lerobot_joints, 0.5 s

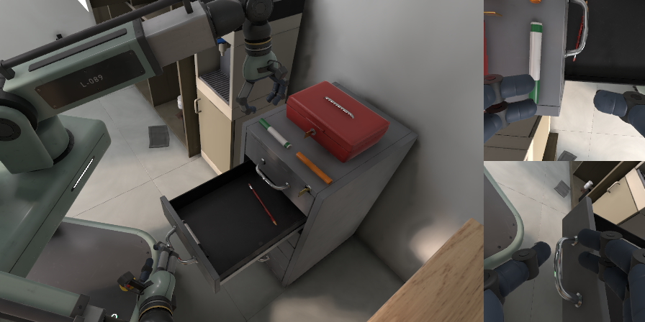R joints 0 65 8 55 -98 -76, 348 28 129, -37 81 -45, 55 58 60, 24, tips 0 -21 146, 12 20 147, -12 20 147. L joints 27 106 105 9 -99 20, 541 380 325, 18 -9 -98, -70 -71 -6, 46, tips 0 33 129, 12 -31 131, -12 -30 131. Torso joints 330. Camera 559 -245 810, -7 66 -74, 99 15 5
{"right_j1.pos": 0.1, "right_j2.pos": 65.1, "right_j3.pos": 8.4, "right_j4.pos": 55.4, "right_j5.pos": -98.4, "right_j6.pos": -75.7, "right_grip.pos": 19, "right_thumb_x.pos": 0.0, "right_thumb_y.pos": -21.0, "right_thumb_z.pos": 145.6, "right_index_x.pos": 11.5, "right_index_y.pos": 19.9, "right_index_z.pos": 146.6, "right_middle_x.pos": -11.5, "right_middle_y.pos": 20.1, "right_middle_z.pos": 146.8, "left_j1.pos": 27.4, "left_j2.pos": 106.0, "left_j3.pos": 104.7, "left_j4.pos": 9.5, "left_j5.pos": -99.1, "left_j6.pos": 19.9, "left_grip.pos": 37, "left_thumb_x.pos": 0.0, "left_thumb_y.pos": 32.5, "left_thumb_z.pos": 129.4, "left_index_x.pos": 11.5, "left_index_y.pos": -31.2, "left_index_z.pos": 130.8, "left_middle_x.pos": -11.5, "left_middle_y.pos": -30.4, "left_middle_z.pos": 130.8, "t1.pos": 330.1}

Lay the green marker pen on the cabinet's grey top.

{"right_j1.pos": 0.1, "right_j2.pos": 65.1, "right_j3.pos": 8.3, "right_j4.pos": 55.4, "right_j5.pos": -98.4, "right_j6.pos": -75.7, "right_grip.pos": 19, "right_thumb_x.pos": 0.0, "right_thumb_y.pos": -20.8, "right_thumb_z.pos": 145.6, "right_index_x.pos": 11.5, "right_index_y.pos": 19.5, "right_index_z.pos": 146.5, "right_middle_x.pos": -11.5, "right_middle_y.pos": 19.8, "right_middle_z.pos": 146.7, "left_j1.pos": 26.9, "left_j2.pos": 108.0, "left_j3.pos": 99.6, "left_j4.pos": 9.6, "left_j5.pos": -101.2, "left_j6.pos": 20.7, "left_grip.pos": 37, "left_thumb_x.pos": 0.0, "left_thumb_y.pos": 32.3, "left_thumb_z.pos": 129.3, "left_index_x.pos": 11.5, "left_index_y.pos": -31.6, "left_index_z.pos": 130.6, "left_middle_x.pos": -11.5, "left_middle_y.pos": -30.7, "left_middle_z.pos": 130.9, "t1.pos": 330.0}
